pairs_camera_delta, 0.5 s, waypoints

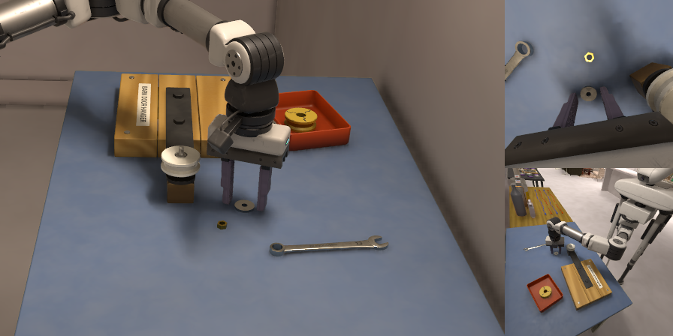R -11 44 1257, -6 87 49, -96 -18 20, 42. Base. Camera 679, 7 -87 -50

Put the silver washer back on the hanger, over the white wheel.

position x=+0 y=+6 z=+4 rotation rx=+0.1 ry=-0.2 rz=-0.1 grip=-40 | base forward=+0 left=+0 turn_left=+0.0
